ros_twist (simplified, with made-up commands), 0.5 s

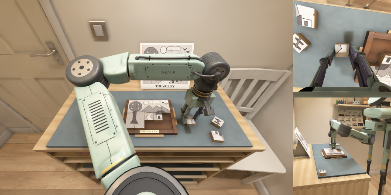R 538 -193 47, 0 0 -100, -11 99 0, 46. Base. Head 0 45. Camera 238 0 467, 71 0 -70, 0 -100 0

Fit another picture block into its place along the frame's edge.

twist: {linear: {x: 0.000, y: 0.000, z: -0.008}, angular: {x: 0.00, y: 0.00, z: 0.00}}
gripper: {position: 0.031}
cmd_vel: {linear: {x: 0.000, y: 0.000}, angular: {z: 0.000}}
head: {pan: 0.00, tilt: 0.00}
